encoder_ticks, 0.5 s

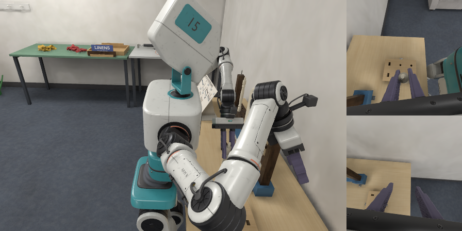R joints 140 72 -95 123 -78 100 56, 401 -320 517, 50 -4 -87, -8 -100 0, 65. L joints 121 30 -111 134 -79 39 21, 287 -35 328, 2 -51 -86, -98 -17 8, 22. Torso joints 389. Base. Camera 37 -810 958, 1 87 -49, 100 1 3
3640,2868,969,3451,1155,3191,2683,65,3429,2389,787,3572,1149,2489,2283,22,389,0,0,2048

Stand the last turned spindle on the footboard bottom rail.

3640,2866,970,3449,1156,3192,2683,65,3478,2657,777,3584,1299,2641,2117,1,389,0,0,2048
